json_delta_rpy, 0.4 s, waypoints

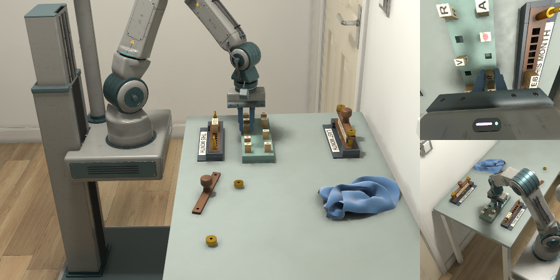R 433 -84 829, 0 0 -100, -100 0 0, 20. Camera 405 -1619 1594, -5 88 -47, 100 3 -4

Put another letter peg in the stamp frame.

{"arm": {"position": {"x": 0.0, "y": 0.1, "z": 12.7}, "grip": 0.00}}
